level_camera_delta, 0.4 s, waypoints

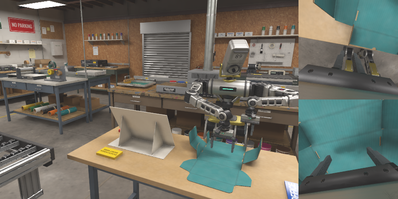R 445 586 1174, 0 100 1, -87 -1 49, 110. L 659 538 1295, -3 100 -5, -87 0 49, 26. Base. Camera 638, 0 23 97, 100 0 0

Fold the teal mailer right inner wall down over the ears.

R501516499500500500500 L500509499500501500475 B500500500
